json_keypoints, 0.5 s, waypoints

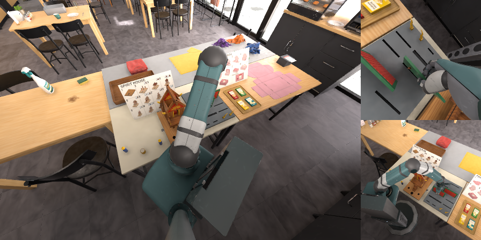R 252 -516 118, 56 -21 -80, -75 28 -60, 0, tips 20 61 115, 23 75 97, 5 76 103. Base. Head -51 58. Camera -16 119 864, 34 -41 -85, -77 -63 0
{"arm": {"points": [184.7, -489.8, 213.4, 259.7, -518.3, 123.6, 244.7, -512.7, 111.6], "thumb": [20.2, 61.3, 114.5], "index": [22.8, 74.6, 97.3], "middle": [5.0, 76.0, 102.6]}, "base": [0.0, 0.0, 0.000], "head": [-0.886, 1.012]}

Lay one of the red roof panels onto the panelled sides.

{"arm": {"points": [183.7, -511.2, 365.6, 263.2, -499.5, 275.9, 247.4, -501.9, 263.8], "thumb": [23.7, 77.9, 101.0], "index": [22.7, 71.8, 97.7], "middle": [4.9, 74.0, 102.6]}, "head": [-0.885, 1.012]}
